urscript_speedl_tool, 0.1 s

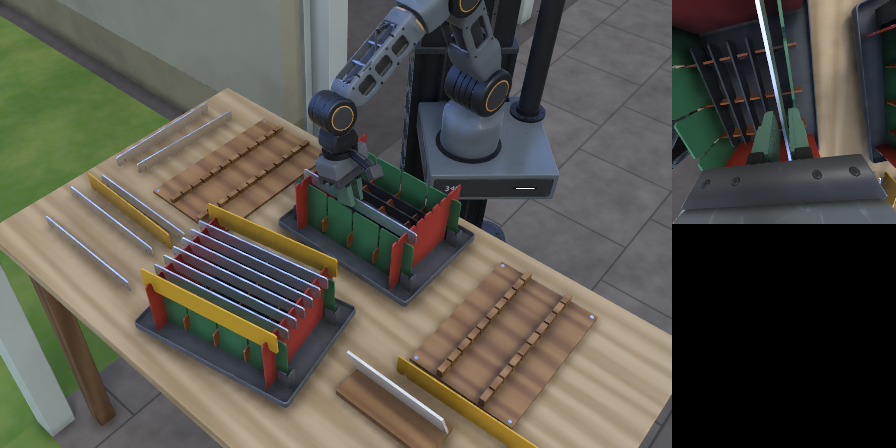R 32 1000 1068, 19 97 -16, -65 0 -76, 15. Base. Camera 1952, 0 71 70, 100 0 0

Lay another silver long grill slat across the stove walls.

speedl(in_tool([-0.036, -0.011, -0.081, -0.03, -0.01, 0.17]), a=5)
rq_move(158)
set_base([0.000, 0.000, 0.00])
